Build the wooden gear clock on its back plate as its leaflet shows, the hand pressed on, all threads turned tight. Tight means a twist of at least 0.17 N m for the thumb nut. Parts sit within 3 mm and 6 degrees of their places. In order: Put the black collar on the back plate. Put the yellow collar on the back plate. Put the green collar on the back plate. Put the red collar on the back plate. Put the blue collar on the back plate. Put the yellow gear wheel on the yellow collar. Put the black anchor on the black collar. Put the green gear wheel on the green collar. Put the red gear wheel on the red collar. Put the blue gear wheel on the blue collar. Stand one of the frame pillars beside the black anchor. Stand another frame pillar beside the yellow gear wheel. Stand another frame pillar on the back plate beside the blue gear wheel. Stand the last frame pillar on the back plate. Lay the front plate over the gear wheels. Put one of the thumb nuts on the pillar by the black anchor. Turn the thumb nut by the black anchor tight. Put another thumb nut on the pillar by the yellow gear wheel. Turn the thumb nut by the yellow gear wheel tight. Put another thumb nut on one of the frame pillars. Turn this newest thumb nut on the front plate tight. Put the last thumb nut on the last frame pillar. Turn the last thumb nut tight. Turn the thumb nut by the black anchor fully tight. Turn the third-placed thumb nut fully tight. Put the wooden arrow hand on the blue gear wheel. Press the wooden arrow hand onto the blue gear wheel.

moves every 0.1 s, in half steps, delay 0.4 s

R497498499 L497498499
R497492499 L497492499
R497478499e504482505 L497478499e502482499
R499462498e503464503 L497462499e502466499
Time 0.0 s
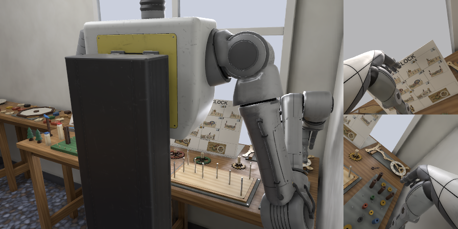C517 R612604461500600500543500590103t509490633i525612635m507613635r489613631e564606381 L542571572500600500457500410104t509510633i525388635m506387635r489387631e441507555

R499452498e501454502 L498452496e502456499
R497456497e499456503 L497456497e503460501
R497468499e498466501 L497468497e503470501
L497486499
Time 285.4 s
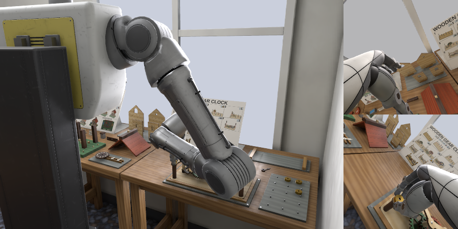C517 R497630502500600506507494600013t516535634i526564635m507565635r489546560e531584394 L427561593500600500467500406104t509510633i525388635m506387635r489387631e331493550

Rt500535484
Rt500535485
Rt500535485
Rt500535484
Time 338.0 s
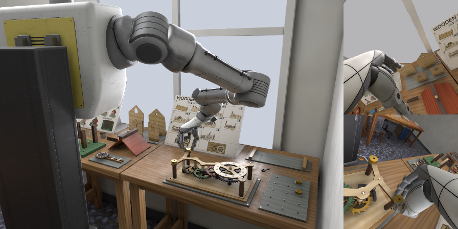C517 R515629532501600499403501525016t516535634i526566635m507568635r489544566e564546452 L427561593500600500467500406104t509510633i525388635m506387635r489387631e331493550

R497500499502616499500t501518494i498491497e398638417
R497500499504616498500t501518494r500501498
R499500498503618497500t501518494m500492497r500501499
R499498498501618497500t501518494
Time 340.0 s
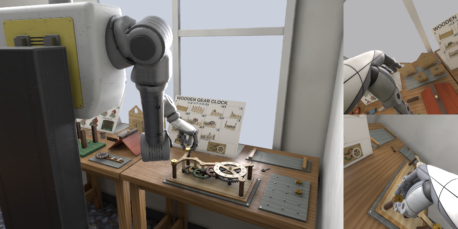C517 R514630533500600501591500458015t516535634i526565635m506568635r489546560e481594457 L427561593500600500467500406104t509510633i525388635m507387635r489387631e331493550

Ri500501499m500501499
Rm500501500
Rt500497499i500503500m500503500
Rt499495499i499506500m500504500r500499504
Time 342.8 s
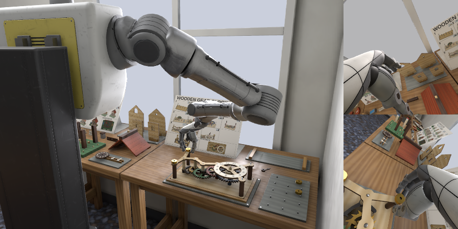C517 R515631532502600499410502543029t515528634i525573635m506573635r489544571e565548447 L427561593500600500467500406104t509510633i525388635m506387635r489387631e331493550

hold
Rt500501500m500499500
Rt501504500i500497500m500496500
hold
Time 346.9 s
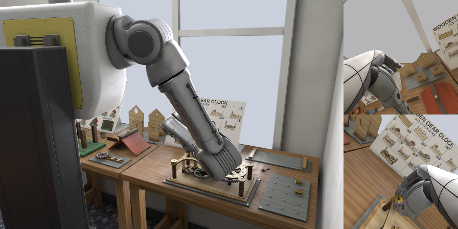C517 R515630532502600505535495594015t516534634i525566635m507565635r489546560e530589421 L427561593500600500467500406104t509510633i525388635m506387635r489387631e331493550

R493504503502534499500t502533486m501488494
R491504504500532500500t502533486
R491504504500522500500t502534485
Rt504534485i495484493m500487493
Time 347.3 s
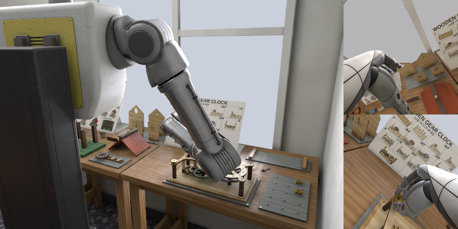C517 R515630532502600505543494590013t516535633i527566635m506562634r489546560e526591422 L427561592500600500467500406104t509510633i525388635m506387635r489387631e331493550

Rt504534485
Rt504534485m501486493
Rt503526490i497487496m501490495
Rt501509498i499495499m500496499
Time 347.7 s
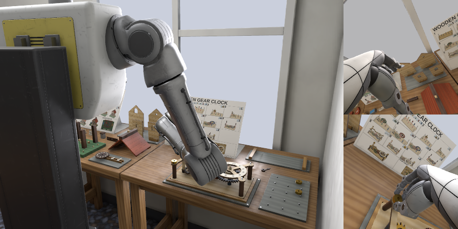C517 R515630532503600504556495582013t516535633i527566635m505562634r489546560e519594424 L427561592500600500467500406104t509510633i525388635m506387635r489387631e331493550

Rt500499500i501500500m499500500
hold
R494504502i500501500m500501500
Rt500500499i500502500
Rt500498500i500504500m500503499
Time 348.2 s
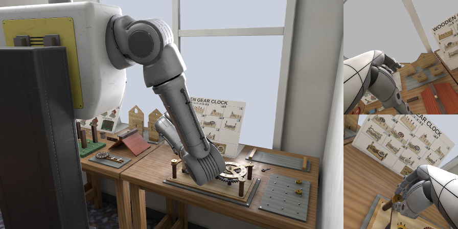C517 R515629532503600504557494582016t516533634i527567635m505563635r489546560e519594424 L427561593500600500467500406104t509510633i525388635m506387635r489387631e331493550

Rt499495500i500506500m500508499r500499503
Ri499504500m501510500r500499506
Rt499495501m502509501r500499507
Rt499495501m502503501r500499506
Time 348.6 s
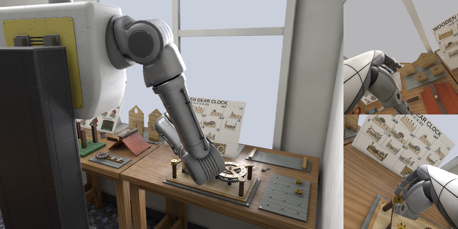C517 R514630533503600504557494582020t515531633i527569635m505566634r489546560e519594424 L427561593500600500467500406104t509510633i525388635m507387635r489387631e331493550

R498500496t499495502r500499505
Rm500498500r500499504
R499498498
R501498497500498500500t499496501
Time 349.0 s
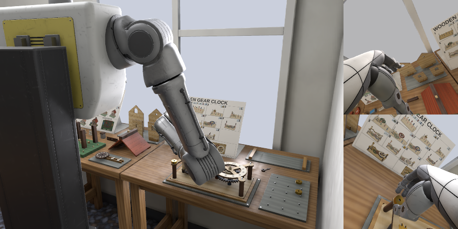C517 R514630533503600505557494582028t515529633i526573635m506575635r489545567e519594425 L426561593500600500467500406104t509510633i525388635m506387635r489387631e331493550

R501498497495484504500
R501498497490466506500
R504498498492436506500t500499500
R504500498496408502500t501503499e625428493
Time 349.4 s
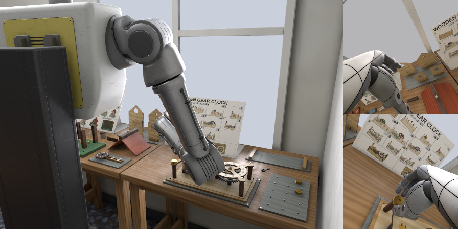C517 R514629533503600504556495583030t514526635i526573635m506573635r489544571e519594425 L426561593500600500467500406104t509510633i525388635m506387635r489387631e331493550

R503500497501394502500
R503500497501390502500
R504500498499390503500t500501500
R504500498499392503500
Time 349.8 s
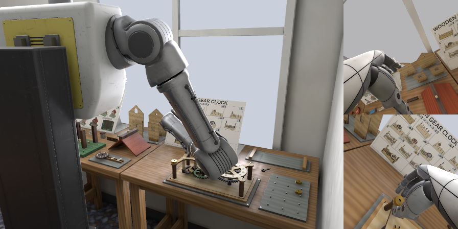C517 R514630533501600499519501598031t514525635i526573635m506573635r489544571e535586424 L426561593500600500467500406104t509510633i525388635m506387635r489387631e331493550

R504496500500392504500e578368600
R506496500500398504500
R502492499502434504500
R499492498501472502500
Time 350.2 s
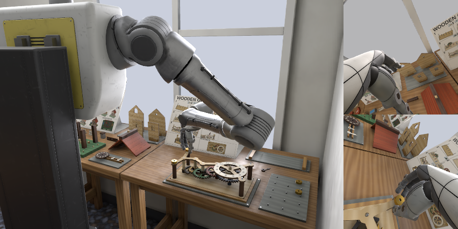C517 R514631533501600499437502578029t515528634i526573635m506573635r489544571e560562433 L427561593500600500467500406104t509510633i525388635m507387635r489387631e331493550

hold
hold
Rt500502500i500499500m500499500
Rt501505500i500496500m500496500
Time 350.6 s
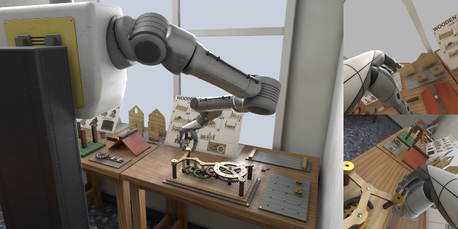C517 R515630533500600500412500548028t515528634i526573635m506573635r489544571e566548446 L427561593500600500467500406104t509510633i525388635m506387635r489387631e331493550

Rt501505500
Rt501505500i500495500m500496500
Rt500499500i500495500m500496500
Rt500499500i500495500m500496500
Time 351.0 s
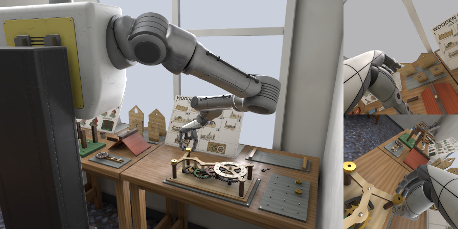C517 R515630533500600500412500548026t515530634i526571635m506572635r489544571e565548446 L427561593500600500467500406104t509510633i525388635m506387635r489387631e331493550

Ri499500500m500496501
Rt500502499i499498499m501500500
R499500498t501510497i499495498m500498498r500500499
Rt501516496i499491498m500495497r500500497
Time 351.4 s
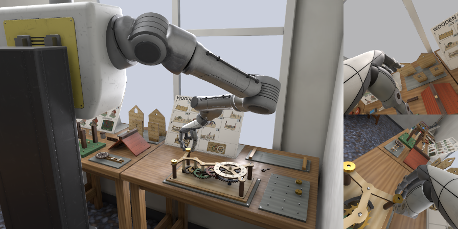C517 R515630533500600500412500548020t515531635i526567636m506567635r489544571e565548446 L427561593500600500467500406104t509510633i525388635m506387635r489387631e331493550

R498498496500502500500t501515496
R498498496500512500500t501513497r500500497
R497498497498520501500t501513496i498492497m500495498r500500497
R497498497501516502500t501515496i498491497m500494498r500500497
Rt501517495i498490497m500493497r500500497
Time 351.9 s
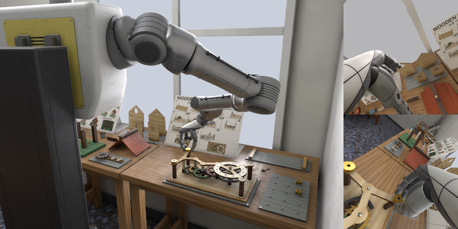C517 R515630533500600500413500549017t516533634i526567636m507566635r489544568e565548446 L427561593500600500467500406104t509510633i525388635m506387635r489387631e331493550

R498498496500502500500t502519494i498490497m500492497r500501497
Rt501519494r500501497
R497498499t501519494r500501497
Rt501519494
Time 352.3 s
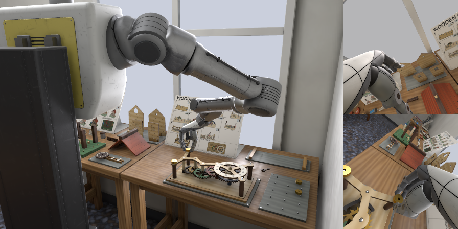C517 R515630533499600500418500557016t516533634i526566635m507566635r489544565e566549443 L427561593500600500467500406104t509510633i525388635m506387635r489387631e331493550

Rt501519494r500501498
R499498498503508501500t503528489i497485494m499488494
R499500498503520503500t504534486i497482493m499486493
R499500498504530505500t504535485i497481492m499485493
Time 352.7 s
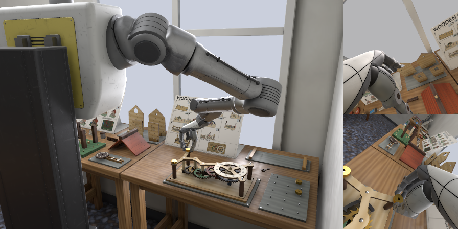C517 R515630533499600499418500557016t516534634i526566636m507565635r489545562e565549444 L427561593500600500467500406104t509510633i525388635m506387635r489387631e331493550

R499500498507534506500t504535485r500501500
R499500498507528506500t504534485
Rt504534485
Rt503534485
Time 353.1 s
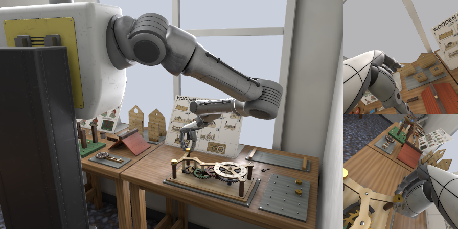C517 R515630533497600501427497569013t516535634i527565635m506564634r489546560e565551440 L427561593500600500467500406104t509510633i525388635m507387635r489387631e331493550

Rt504534485i494482493
Rt504534485
R497500499500508500500t504534485
R497500499500522500500t504534485i496481492
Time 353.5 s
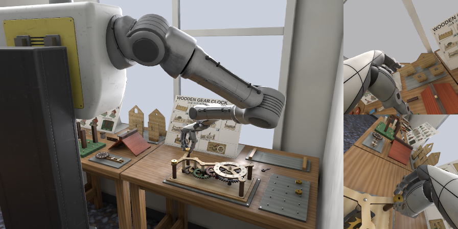C517 R515630532495600504434494575013t516535634i528564635m506564634r489547560e564555435 L427561593500600500467500406104t509510633i525388635m506387635r489387631e331493550

R497500499500532500500t504534485
R497500499502536499500t504534485
R497500499502530499500t504534485
Rt504535485
Rt504535485
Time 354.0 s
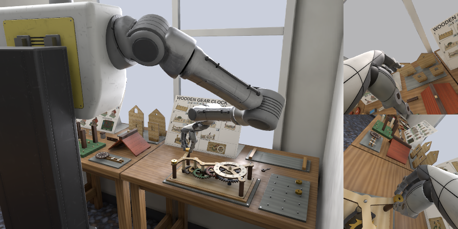C517 R515630532495600504441494580013t516535634i527564635m506564634r489547560e562559431 L427561593500600500467500406104t509510633i525388635m506387635r489387631e331493550

Rt504535485
Rt504535485
R500500500500510500500t504535485
R497500499500522500500t504535485
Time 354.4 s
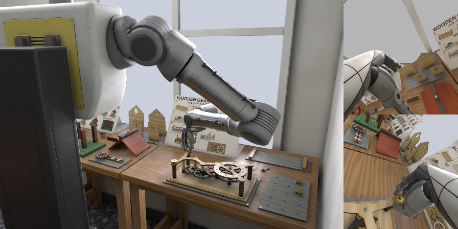C517 R515630532496600505454494588013t516535634i528564635m506565634r489547560e558565427 L427561593500600500467500406104t509510633i525388635m506387635r489387631e331493550

R497500499500532500500t504535485
R497500499500536500500t504535484m499486494
R497500499500530500500t504535484
Rt504535484
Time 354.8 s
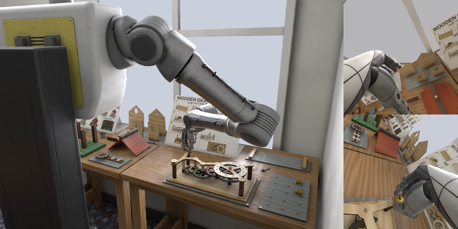C517 R515630532497600505459494591013t516534634i528563635m507565634r489547560e556567426 L427561593500600500467500406104t509510633i525388635m506387635r489387631e331493550

R500500500t504535484m500485493
Rt504535484
Rt504535484
R500500500500510500500t504535484
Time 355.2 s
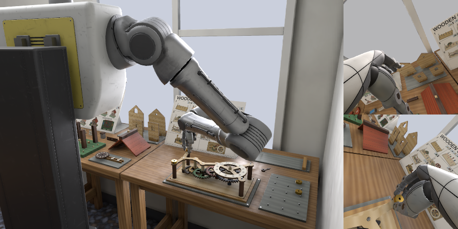C517 R514630532497600506476494597013t516534634i528563635m506565635r489547560e549574422 L427561593500600500467500406104t509510633i525388635m506387635r489387631e331493550

R500500500500522500500t504535484
R500500500500534500500t504535484m499486494
R497500499500538500500t504535484i494482492
R495500498500532500500t504536484i494480492
R495500498t505538483i494477491m500488495
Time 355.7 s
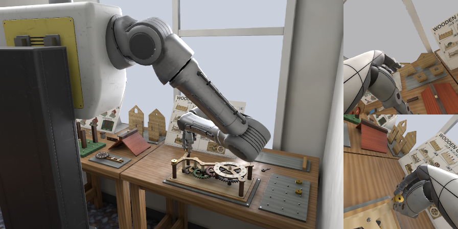C517 R515630532498600506480494598013t516534634i528563635m507565635r489547560e547576421 L427561593500600500467500406104t509510633i525388635m506387635r489387631e331493550

Rt505538483i495475490m501492497
Rt505538483
Rt504538483i496474489m500493497
Rt502519494i496487496m499496499
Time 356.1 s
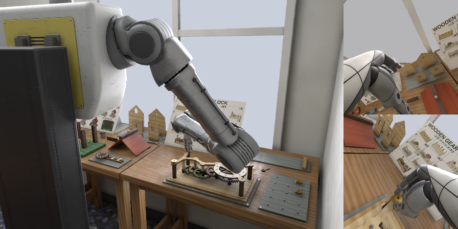C517 R515630532500600506500494600012t516535634i527566636m506559633r489547560e539583419 L427561593500600500467500406104t509510633i525388635m507387635r489387631e331493550

Rt500499500i499500500m499500500
Ri501500500
Rt500499500i499501500m500501500
Ri499501500m500501500
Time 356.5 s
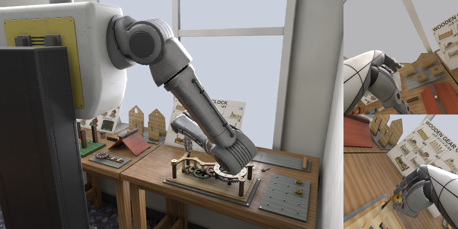C517 R516630532500600506501494600012t516535634i524568636m506559634r489547560e539583419 L427561593500600500467500406104t509510633i525388635m507387635r489387631e331493550

Rt500500499i500501500m500502500
Rt500497499i500505499m500507500
Rt499494499i500507499m501513500r500498505
Ri500504499m501515501r500497507
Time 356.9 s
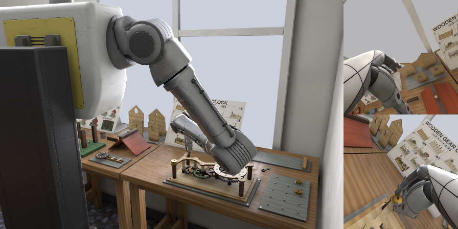C517 R515630533500600506502494600016t515532634i525569637m506560634r489547560e539583419 L427561593500600500467500406104t509510633i525388635m506387635r489387631e331493550

Rt499496500m501509501r500497507
R497498497m500502501r500499506
Rt500499501i500499500m500498501
R497496499t500500501r500500503
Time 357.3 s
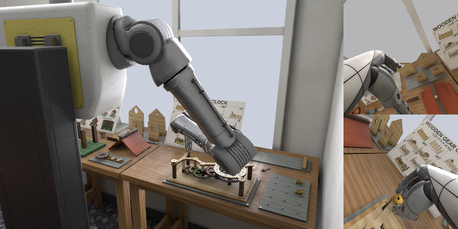C517 R515630533499600506502494600031t515527633i525574635m507574634r489544566e539583419 L427561593500600500467500406104t509510633i525388635m506387635r489387631e331493550

R497494499t500501501
R499494498497492499500t500502500
R500496500491478499500
R499498503488448498500t500503500
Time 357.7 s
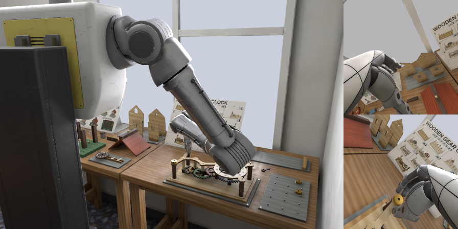C517 R514630533499600506501494600032t514525634i525573635m507574635r489544571e539583419 L427561593500600500467500406104t509510633i525388635m507387635r489387631e331493550

R501500502491412499500
R502500499496390502500t500501500
R506498498499388503500e591364599
R506496498501390502500
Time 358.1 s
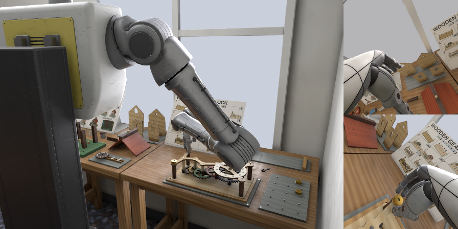C517 R514630533500600501484499599030t515527634i525573635m507573635r489544571e546577424 L426561593500600500467500406104t509510633i525388635m506387635r489387631e331493550

R502496499499388503500
R498492501499400503500
R494492500500438504500
R496494500499476503500
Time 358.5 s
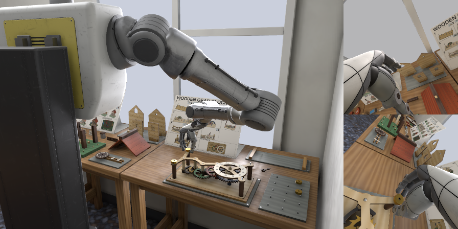C517 R515631532501600499420501560029t515528634i525573635m507573635r489544571e564552442 L427561593500600500467500406104t509510633i525388635m506387635r489387631e331493550

hold
hold
Rt500503500i500498500m500497500
Rt501505500i500495500m500495500
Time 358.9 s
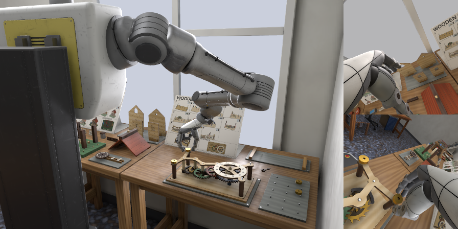C517 R515630533500600500402500517029t515528634i525573635m507573635r489544571e563547454 L427561593500600500467500406104t509510633i525388635m506387635r489387631e331493550

Rt501505500m500495500
Rt501505500i500495500m500495500
Rt500500499i500499500m500495500
Rm500495500
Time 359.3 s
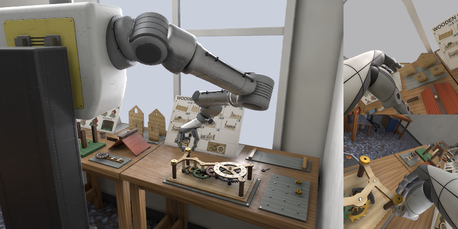C517 R515630533500600499402500517025t515530634i525571635m507571635r489544571e563547454 L427561593500600500467500406104t509510633i525388635m506387635r489387631e331493550

Rm500494500
Rt501507499i500496499m500498499
Rt501515497i499492498m500496497r500500497
Rt501514497i499493498
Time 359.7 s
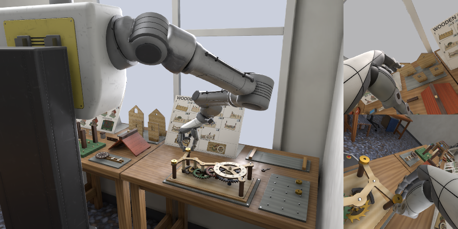C517 R514630533500600499402500517020t515531634i525569636m507565636r489544571e563547454 L427561593500600500467500406104t509510633i525388635m507387635r489387631e331493550

R500498496500504500500t501514496i499493498m500495497r500500497
R500498494500514500500t501514496i499492498m500494497r500500497
R498498494500520500500t501514496m500493497r500500497
R498498494500514500500t501516495i498491497m500492496r500500497
Rt501518494i498491497m499491496r500501497
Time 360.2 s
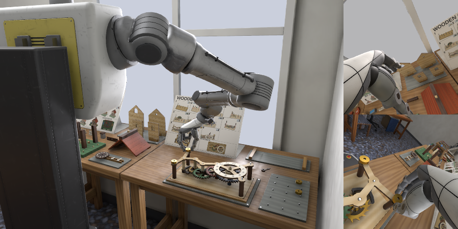C517 R515630533500600499402500520017t516534634i526568636m507566635r489544568e563547454 L427561593500600500467500406104t509510633i525388635m506387635r489387631e331493550

Rt502519494i498490497r500501497
Rt502519494r500501497
R498498494500504500500t502525491i498487495m500488494
R498500494501516502500t504534485i497482493m500485492r500501498
